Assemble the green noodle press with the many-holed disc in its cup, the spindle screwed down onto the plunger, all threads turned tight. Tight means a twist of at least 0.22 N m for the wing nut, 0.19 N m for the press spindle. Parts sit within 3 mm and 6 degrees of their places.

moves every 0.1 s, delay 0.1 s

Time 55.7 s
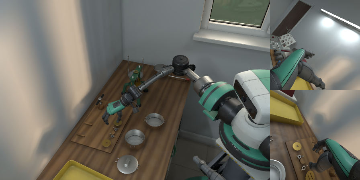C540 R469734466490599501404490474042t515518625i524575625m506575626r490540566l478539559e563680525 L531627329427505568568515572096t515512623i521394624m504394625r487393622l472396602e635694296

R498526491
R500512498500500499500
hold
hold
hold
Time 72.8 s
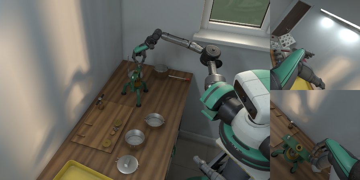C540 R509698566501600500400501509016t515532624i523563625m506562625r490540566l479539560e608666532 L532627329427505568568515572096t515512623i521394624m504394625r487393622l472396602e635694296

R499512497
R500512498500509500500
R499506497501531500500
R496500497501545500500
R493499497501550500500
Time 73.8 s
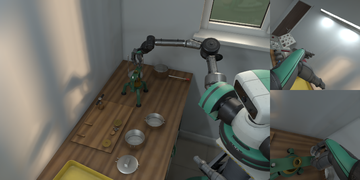C540 R505702566500600499446501584020t513528625i523563625m506562625r490540566l479539560e603652528 L532627329427505568568515572096t515512623i521394624m504394625r487393622l472396602e635694296

R503501515501556500500t505507499
R508501514501552500500
R511501512501548499500t503508498
R510500508501534499500t501509498
R506500504500517499500t499509498
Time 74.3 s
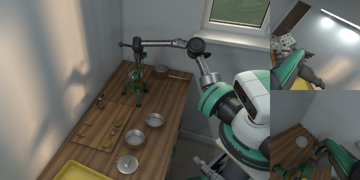C540 R507702571500600500531500595019t519528625i523563625m506562625r490540566l479539560e583649524 L531627329427505568568515572096t515512623i521394624m504394625r487393622l472396602e635694296

R503500502500505500500t498508498
Rt497507498
hold
Rt496505499
R501496500500487500500e512492499
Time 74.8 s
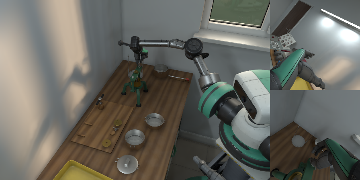C540 R508702572500600500538500592014t518533624i523563625m506562625r490540566l479539560e580650523 L531627329427505568568515572096t515512623i521394624m504394625r487393622l472396602e635694296

R502490497500464500500t496504499
R503486494500445500500t495502499
R504487492500438500500
R504493492500437500500t495499500
R501498493500438500500t500497501
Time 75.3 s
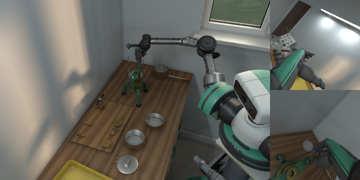C540 R508698570500600500478500598011t514536623i523563625m506562625r490540566l479539560e597648525 L532627329427505569568515572096t515512623i521394624m504394625r487393622l472396602e634694296

R500500494500439500500t502496501
R500500494500439500500t502496501
R501499493499439500500
R501499492499438500500
R500502493500446500500
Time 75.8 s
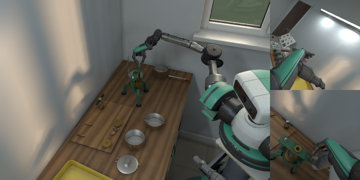C540 R509698566501600500402501519016t514532624i523563625m506562625r490540566l479539560e609665532 L532627329427505568568515572096t515512623i521394624m504394625r487393622l472396602e634694296

R499509496500468501500
R499513498500495500500
R499509498500521500500
R498503497501539500500
R495500497501548500500
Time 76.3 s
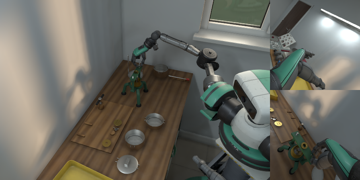C540 R508702564500600500400500499016t514531625i523563625m506562625r490540566l479539560e605672534 L531627329427505568568515572096t515512623i521394624m504394625r487393622l472396602e634694296

R492500499501551500500
R490500503500554501500
R490500507500556501500
R493501510500558501500t502503499
R496501514501558501500t502505499
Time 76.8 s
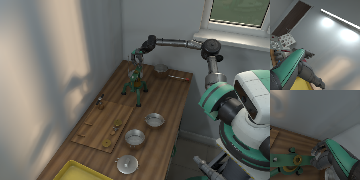C540 R505702565501600499438501578020t513528625i523563625m506562625r490540566l479539560e605654528 L532627329427505568568515572096t515512623i521394624m504394625r487393622l472396602e634694296

R501501515501556500500t503506499
R506501515501554500500t503507499
R510501513500551500500
R512499509500536500500t502509498
R509493503500497499500
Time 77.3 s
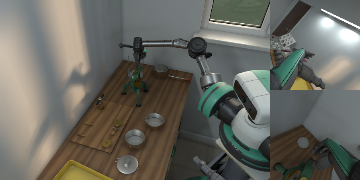C540 R506702571499600500524500597020t517527625i523563625m506562625r490540566l479539560e585649524 L531627329427505568568515572096t515512623i521394624m504394625r487393622l472396602e635694296

R505488497499460499500t499509498e541491503
R505487494499441500500t497508498
R506491493499437500500t495506499
R503496492499437500500t497501500
R500499493499438500500t499496501
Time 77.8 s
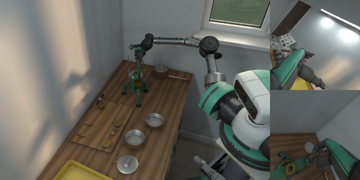C540 R509698569500600500454500589010t516537623i523563625m506562625r490540566l479539560e600649526 L532626329427505569568515572096t515512623i521394624m504394625r487393622l472396602e634694296

R499500493499440500500t500494501
R501500493499440500500
R501500493499439500500
R501501493499441501500
R500507495500460501500
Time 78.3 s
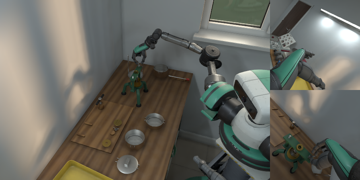C540 R509698566501600500400501505016t515531624i523563625m506562625r490540566l479539560e607668533 L532627329427505568568515572096t515512623i521394624m504394625r487393622l472396602e635694296

R499513497500486500500
R499511498501515500500
R498504497501534500500
R496500497501546500500
R493500498500551500500
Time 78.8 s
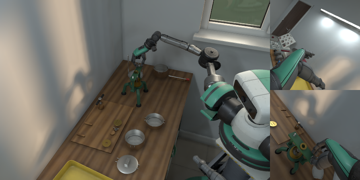C540 R508702564501600500401501510017t515531624i523563625m506562625r490540566l479539560e607671533 L532627329427505568568515572096t515512623i521394624m504394625r487393622l472396602e634694296

R490500501500554501500
R489500504501555501500t502502500
R491500509501557501500t503503500
R494501513501558500500t503505500
R499501515501557500500t504506499
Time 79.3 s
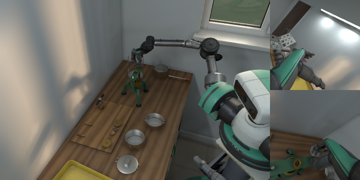C540 R505702566500600499450501586020t513527625i523563625m506562625r490540566l479539560e602652528 L532627329427505568568515572096t515512623i521394624m504394625r487393622l472396602e635694296

R504501515501554500500t504507499
R509501514501551500500t503508498
R512501511500547500500t502508498
R510501507500531499500t501509498
R506500504500514499500t499508498
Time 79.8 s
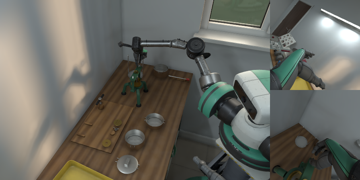C540 R507702572499600500533501594018t518530625i523563625m506562625r490540566l479539560e583650524 L531627329427505568568515572096t515512623i521394624m504394625r487393622l472396602e635694296

hold
Rt498506498
Rt497505499
Rt497504499
R501495498500485500500t496503499
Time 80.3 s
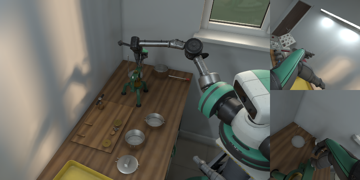C540 R508702572500600500538500592013t517534624i523563625m506562625r490540566l479539560e580651524 L531627329427505568568515572096t515512623i521394624m504394625r487393622l472396602e635694296

R501489495499462500500t497502499e538488503
R503487493499444500500t497500500e554491505
R504489493500437499500t496499500
R503494492500437500500t497498500
R501497493499438500500t500497501
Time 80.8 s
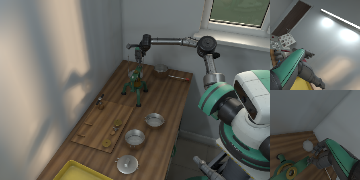C540 R508699570500600500476500597012t514535623i523563625m506562625r490540566l479539560e597648525 L532627329427505568568515572096t515512623i521394624m504394625r487393622l472396602e634694296

R501500493499439500500t502497501
R501500494500439500500
R501500494500439500500
R500499493499438500500
R500503493499448500500
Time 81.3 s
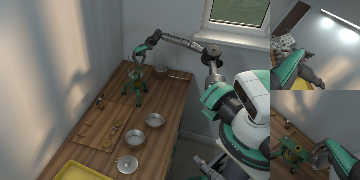C540 R509698566501600500404501527016t515532624i523563625m506562625r490540566l479539560e609666532 L532627329427505568568515572096t515512623i521394624m504394625r487393622l472396602e634694296

R499510496500470501500
R500513498500498500500
R499508497500523500500
R497502497501540500500
R494500497501549500500
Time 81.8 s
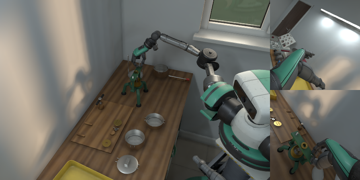C540 R508702564500600499400500501016t515532624i523563625m506562625r490540566l479539560e605673534 L531627329427505568568515572096t515512623i521394624m504394625r487393622l472396602e634694296

R492500499501552500500
R490500503500554501500
R490500507500556501500
R493501511501558501500
R496501514501558501500t502504499
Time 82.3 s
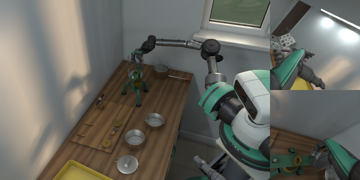C540 R505702566501600499440501580019t513528625i523563625m506562625r490540566l479539560e604654528 L532627329427505568568515572096t515512623i521394624m504394625r487393622l472396602e634694296

R501501515501556500500t503505499
R506501515500553500500t503506499
R511501513500550500500t503507499
R512499508500533500500t502508498
R508493502500493499500t500509498
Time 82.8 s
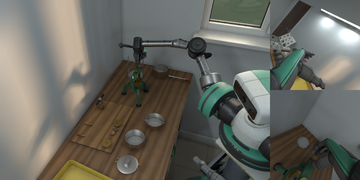C540 R507702571499600500525500597020t517527625i523563625m506562625r490540566l479539560e585650524 L531627329427505568568515572096t515512623i521394624m504394625r487393622l472396602e634694296

R505488497500457499500t499509498
R505487494500440499500t497508498
R506491493499438500500t495506498
R503496493499438500500t497500500
R500500493499439500500t499496501
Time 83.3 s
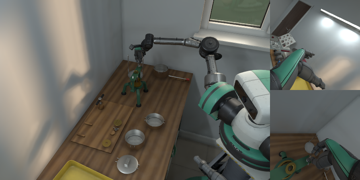C540 R509698569500600500452500588011t515537623i523563625m506562625r490540566l479539560e601650527 L532626329427505569568515572096t515512623i521394624m504394625r487393622l472396602e634694296

R500501493499439500500t500495502
R500500493499439500500t500496501
R501499493499438500500
R501501493499443500500
R500508495500463501500
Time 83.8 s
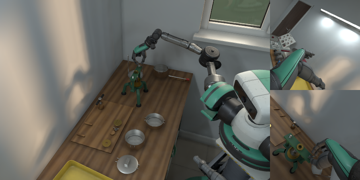C540 R509698566501600500401501513016t515532624i523563625m506562625r490540566l479539560e607669533 L532627329427505568568515572096t515512623i521394624m504394625r487393622l472396602e634694296

R499513497500489501500
R499510498500517500500
R498503497500536500500
R495500497501547500500
R492500498501551500500
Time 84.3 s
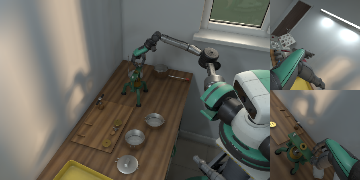C540 R508702564500600500401500513017t514530624i523563625m506562625r490540566l479539560e607671533 L532627329427505568568515572096t515512623i521394624m504394625r487393622l472396602e634694296

R490500501501553500500
R490500505500555501500t503503500
R491500509501557501500
R494501513501558501500t504505499
R499501515501557500500t505506499
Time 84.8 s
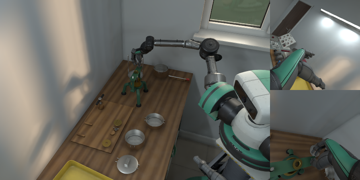C540 R505702566500600499443501582020t512528625i523563625m506562625r490540566l479539560e602653528 L532627329427505568568515572096t515512623i521394624m504394625r487393622l472396602e634694296

R505501516501555500500t505507499
R510501514501551499500t503508498
R512500510500545499500t502508498e466502493
R509500506500529499500t500508498
R505500503500513500500t499507498
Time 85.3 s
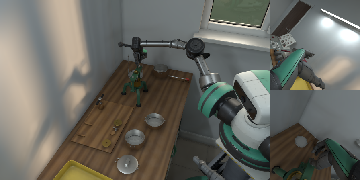C540 R507702572500600500533500594017t518530625i523563625m506562625r490540566l479539560e582650524 L531627329427505568568515572096t515512623i521394624m504394625r487393622l472396602e635694296

Rt498507498
hold
Rt497505499
R501499501500499499500t497504499
R501495499500482499500t497503500
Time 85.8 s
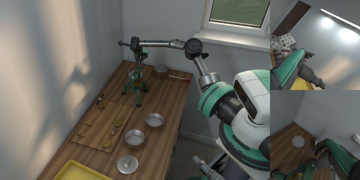C540 R508703572500600500539500592014t517534624i523563625m506562625r490540566l479539560e580651524 L531627329427505568568515572096t515512623i521394624m504394625r487393622l472396602e635694296

R501489496499459500500t497502500
R503486493499443500500t497501500
R505489492499437500500t496500500
R504494492500437500500t496498500
R501498493500438500500t500496500
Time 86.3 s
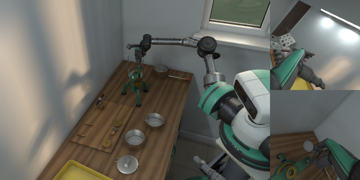C540 R508699570500600499474501596012t514536624i523563625m506562625r490540566l479539560e598649526 L532627329427505569568515572096t515512623i521394624m504394625r487393622l472396602e635694296

R500500494500439500500t502496501
R500500493499439500500
R501500493499439500500t501499500
R501499493499438500500
R500504494500450500500
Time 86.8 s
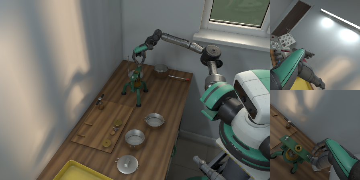C540 R509699566501600500401501515016t515531624i523563625m506562625r490540566l479539560e608666532 L532627329427505568568515572096t515512623i521394624m504394625r487393622l472396602e635694296

R499511496500472501500
R499513497500501500500
R499507497500525500500
R497501497501542500500
R494500498501549500500
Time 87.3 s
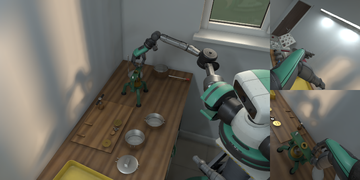C540 R508703564501600500400501502016t515531624i523563625m506562625r490540566l479539560e605673534 L531627329427505568568515572096t515512623i521394624m504394625r487393622l472396602e635694296

R491500500500552501500
R490500503500554501500
R491500507500556501500
R493500511501558500500t502503500
R497500515501558500500t503504500
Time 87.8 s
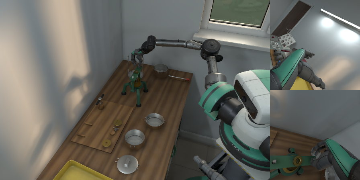C540 R505702566500600499441501581020t513528625i523563625m506562625r490540566l479539560e604655529 L532627329427505568568515572096t515512623i521394624m504394625r487393622l472396602e635694296

R501501515501556500500t503506500
R506502514501553501500t503508499
R511501512501550500500t503509498
R512498508t502509498
R508492502499489499500t501509498
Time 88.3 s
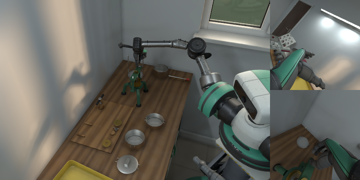C540 R507702571500600501526500597019t517528625i523563625m506562625r490540566l479539560e584650525 L531627329427505568568515572096t515512623i521394624m504394625r487393622l472396602e635694296

R505488496499455500500t499508498
R505487493499439500500t497507498
R505492493499437500500
R502497493499438500500t497499500
R500500493499439500500t499495501
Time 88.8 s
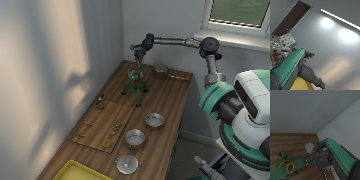C540 R509698569500600500450500587010t516537623i523563625m506562625r490540566l479539560e601651527 L532626329427505569568515572096t515512623i521394624m504394625r487393622l472396602e635694296

R500500493500439500500
R501500493500439500500t500496501
R501500493499438500500
R501502493499445500500
R500508495499465501500
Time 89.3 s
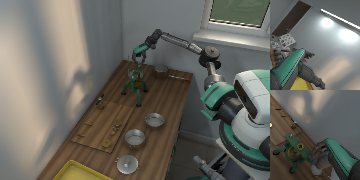C540 R509699566501600500400501500016t515532624i523563625m506562625r490540566l479539560e607669533 L532627329427505568568515572096t515512623i521394624m504394625r487393622l472396602e635694296

R499513498500492500500
R499510498500519500500
R498503497501538500500
R495500497501548500500
R491500499501552500500
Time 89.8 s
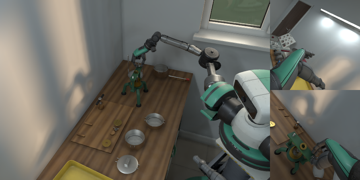C540 R508703564501600500401501515017t515531624i523563625m506562625r490540566l479539560e607671533 L532627329427505568568515572096t515512623i521394624m504394625r487393622l472396602e635694296

R489500502500555501500
R489500506500556501500
R492500510501557501500t503504499
R496500513501557501500t503505499
R500501514501554500500t504506499
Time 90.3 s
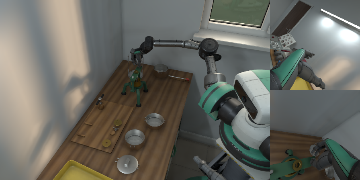C540 R505703567500600499454501589020t513527625i523563625m506562625r490540566l479539560e601653528 L532627329427505568568515572096t515512623i521394624m504394625r487393622l472396602e635694296

R504501514501548500500t504507499
R504501510501532500500t503508499
Rt502509498
hold
Rt500507498
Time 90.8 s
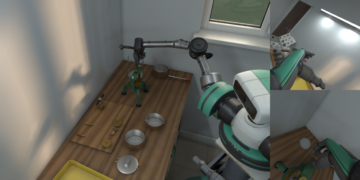C540 R505703571500600500508500600017t517531625i523563625m506562625r490540566l479539560e587651525 L531627329427505568568515572096t515512623i521394624m504394625r487393622l472396602e635694296

hold
Rt499505499
Rt498505499
R501499501499499500500t498504499
R500499501499494500500t498503499
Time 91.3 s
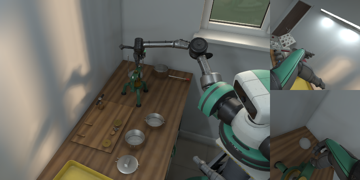C540 R505703571500600500507500600014t517533624i523563625m506562625r490540566l479539560e587651525 L531627329427505568568515572096t515512623i521394624m504394625r487393622l472396602e635694296

R499497500500487500500t498503499
R499489499500480499500t498502499
R500482498500475499500t497502500
R502483498499470500500
R503491496499466500500t499499500
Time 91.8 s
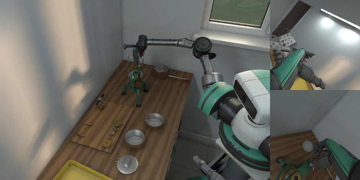C540 R505698570501600500478500598013t514535624i523563625m506562625r490540566l479539560e592650526 L531627329427505568568515572096t515512623i521394624m504394625r487393622l472396602e635694296

R503496497500465500500t501497500
R502497497500464500500
R502497497499464500500
R503498497499464500500
R503498497500464500500
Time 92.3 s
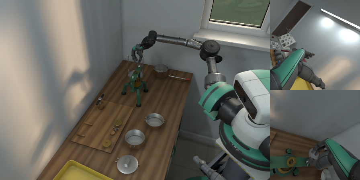C540 R506696569501600500426501567016t515532624i523563625m506562625r490540566l479539560e604656529 L531627329427505568568515572096t515512623i521394624m504394625r487393622l472396602e635694296

R503498497500464500500
R503498497500464500500
R503498497500464500500
R503499497500463500500
R503499496499464500500
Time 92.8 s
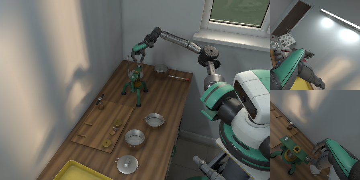C540 R508696567500600500401500512016t515532624i523563625m506562625r490540566l479539560e605668533 L532627329427505568568515572096t515512623i521394624m504394625r487393622l472396602e635694296

R503499496499464500500
R503500496500466500500
R503501497500472500500
R503502497500479499500
R502501498500488499500
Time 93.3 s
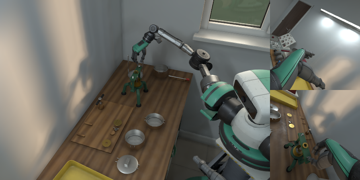C540 R509696565500600499409499458016t515532624i523563625m506562625r490540566l479539560e594674534 L531627329427505568568515572096t515512623i521394624m504394625r487393622l472396602e635694296

hold
hold
hold
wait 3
R500503500500508500500
R500508500501514500500
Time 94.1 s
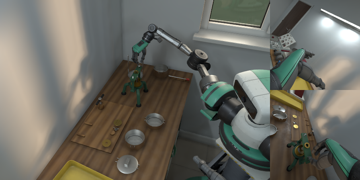C540 R509696565500600500413500451016t515532624i523563625m506562625r490540566l479539560e591674534 L531627329427505568568515572096t515512623i521394624m504394625r487393622l472396602e635694296

R501515500501514500500
R501519499500509501500
R500514499500505501500
hold
hold
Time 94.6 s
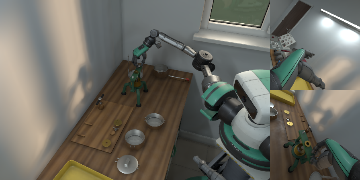C540 R509703565500600500405500468016t515532624i523563625m506562625r490540566l479539560e599676535 L532627329427505568568515572096t515512623i521394624m504394625r487393622l472396602e635694296

R500499500
hold
R500500500500505500500
R499500500500514500500
R500500500500524500500
R500499500500531500500e523483496
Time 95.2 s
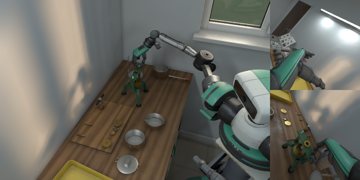C540 R509703565500600500403500476016t515532624i523563625m506562625r490540566l479539560e601676535 L531627329427505568568515572096t515512623i521394624m504394625r487393622l472396602e635694296

R499499500500535500500
R499499500500537501500
R499499500500537501500
R499500501500537501500
R499500501500537500500t502501501
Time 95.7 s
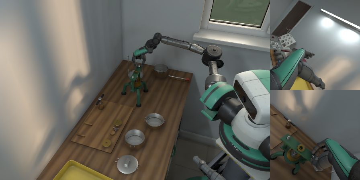C540 R509703565500600500406500533017t513531624i523563625m506564626r490540566l479539560e610665532 L531627329427505568568515572096t515512623i521394624m504394625r487393622l472396602e635694296

R499500501500537500500t503501501m500498499
R499500501500537500500
R499500501500537500500t503501500m500497499
R500500501501537500500m499497499
R500500501501537500500t504502499m499496499
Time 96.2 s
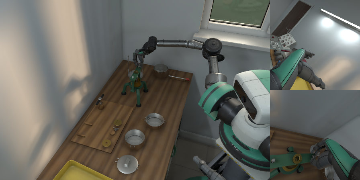C540 R508703565500600500443501583018t514530625i523563625m507564626r490540566l479539560e605652527 L531627329427505568568515572096t515512623i521394624m504394625r487393622l472396602e635694296

R500500501500535501500
R501500501500531501500t504503499m499495498
R501500500500522500500t506504499
Rm498494498
Rt508505500m498493498
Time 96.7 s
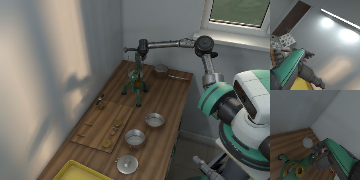C540 R507703566500600500494500600020t512529624i523563625m507565626r490540566l479539560e593647525 L531627329427505568568515572096t515512623i521394624m504394625r487393622l472396602e635694296

R502500500500501500500t509505499
Rm498492497
Rt510506499
Rt510506499m498491497
Rt511507499m499491497
